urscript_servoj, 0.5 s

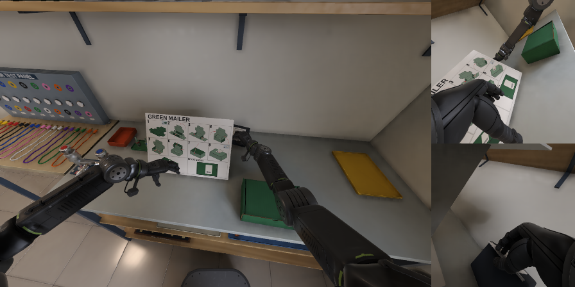R joints 42 5 -13 36 115 -26 -106, 741 -118 77, 63 34 -69, 61 34 72, 11, tips 13 27 104, 21 50 106, 5 52 106, -9 33 55, -18 32 50. L joints 20 61 -34 119 74 -48 -17, 450 190 133, 10 -14 -98, -58 80 -17, 75, tips 13 4 104, 18 -83 106, 3 -83 105, -11 -84 102, -24 -83 88. Torso joints 831. Base. Head 0 45. Camera 135 1 644, 71 0 -71, 0 -100 0
servoj([0.7392, 0.0925, -0.2279, 0.6207, 2.0012, -0.4496, -1.8572]) # right
rq_move(219) # right
set_thumb([0.013, 0.027, 0.104]) # right
set_index([0.021, 0.050, 0.106]) # right
set_middle([0.005, 0.052, 0.106]) # right
set_ring([-0.009, 0.033, 0.055]) # right
set_little([-0.018, 0.032, 0.050]) # right
servoj([0.3431, 1.0687, -0.5889, 2.0745, 1.2845, -0.8375, -0.3045]) # left
rq_move(19) # left
set_thumb([0.013, 0.004, 0.104]) # left
set_index([0.018, -0.083, 0.106]) # left
set_middle([0.003, -0.083, 0.105]) # left
set_ring([-0.011, -0.084, 0.102]) # left
set_little([-0.024, -0.083, 0.088]) # left
set_torso([0.831])
set_base([0.000, 0.000, 0.0000])
set_head([-0.0047, 0.7830])

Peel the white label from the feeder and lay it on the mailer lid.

servoj([0.7383, 0.0922, -0.2296, 0.6218, 1.9999, -0.4480, -1.8550]) # right
rq_move(255) # right
set_thumb([0.013, 0.034, 0.103]) # right
set_index([0.019, 0.042, 0.104]) # right
set_middle([0.005, 0.047, 0.103]) # right
set_ring([-0.009, 0.034, 0.053]) # right
set_little([-0.017, 0.033, 0.049]) # right
servoj([0.3440, 1.0680, -0.5891, 2.0735, 1.2851, -0.8382, -0.3051]) # left
set_base([0.000, 0.000, 0.0001])
